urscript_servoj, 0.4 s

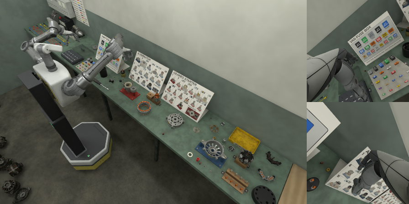R joints 116 37 -108 78 -97 71 -114, 708 -83 226, -4 -29 -96, 99 -13 0, 17, tips 16 28 122, 17 75 124, 7 47 80, -11 43 71. L joints -9 85 44 138 87 -89 43, 431 458 305, 0 0 -100, -100 0 0, 104, tips 9 10 133, 25 -112 135, 6 -113 135, -11 -113 131. Torso joints 701. Base. Camera -184 -1245 1254, 48 44 -76, 69 -73 2
servoj([2.0200, 0.6500, -1.8833, 1.3576, -1.6851, 1.2428, -1.9831]) # right
rq_move(212) # right
set_thumb([0.016, 0.028, 0.122]) # right
set_index([0.017, 0.075, 0.124]) # right
set_middle([0.007, 0.047, 0.080]) # right
set_ring([-0.011, 0.043, 0.071]) # right
servoj([-0.1655, 1.4905, 0.7613, 2.4063, 1.5184, -1.5563, 0.7420]) # left
rq_move(0) # left
set_thumb([0.009, 0.010, 0.133]) # left
set_index([0.025, -0.112, 0.135]) # left
set_middle([0.006, -0.113, 0.135]) # left
set_ring([-0.011, -0.113, 0.131]) # left
set_torso([0.701])
set_base([0.000, 0.000, 0.0000])

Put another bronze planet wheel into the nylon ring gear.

servoj([1.9182, 0.5740, -1.8732, 1.2925, -1.7902, 1.0517, -2.1624]) # right
set_thumb([0.016, 0.027, 0.122]) # right
set_ring([-0.011, 0.044, 0.071]) # right
servoj([-0.1652, 1.4912, 0.7605, 2.4063, 1.5185, -1.5557, 0.7426]) # left
set_base([0.000, 0.000, -0.0001])
